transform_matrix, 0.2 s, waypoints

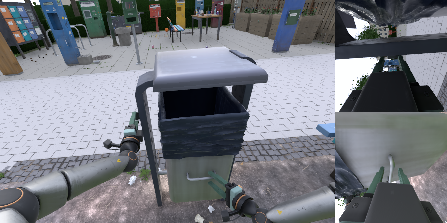R 527 1 505, 85 44 -30, -33 0 -94, 40. L 704 304 727, 100 0 1, 1 -1 -100, 40. Camera 136 163 1124, 83 0 -55, -5 -100 -7
right matrix: 0.415 -0.333 0.846 0.527 -0.898 -0.001 0.440 0.001 -0.146 -0.943 -0.300 0.505; gripper: 0.040
left matrix: 0.001 0.014 1.000 0.704 -1.000 -0.012 0.002 0.304 0.012 -1.000 0.014 0.727; gripper: 0.040

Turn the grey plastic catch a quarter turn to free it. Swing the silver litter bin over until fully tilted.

right matrix: 0.417 -0.337 0.844 0.544 -0.897 -0.003 0.442 0.009 -0.146 -0.942 -0.303 0.499
left matrix: 0.003 0.014 1.000 0.716 -1.000 -0.013 0.003 0.304 0.013 -1.000 0.014 0.727
